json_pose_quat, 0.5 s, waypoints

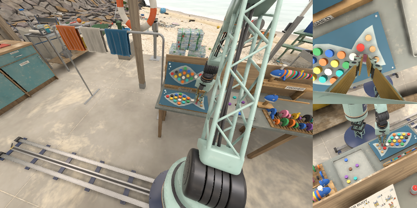R 502 -500 50, 0 0 -100, -95 -33 0, 14. Base. Camera 49 174 772, 60 -32 -73, -46 -89 0
{"arm": {"position": [0.502, -0.500, 0.050], "rotation": [0.001, -0.814, 0.581, -0.001], "gripper": 0.014}, "base": [0.000, 0.000, 0.000]}

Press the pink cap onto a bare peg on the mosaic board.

{"arm": {"position": [0.500, -0.510, 0.072], "rotation": [0.001, -0.814, 0.581, 0.000], "gripper": 0.046}}
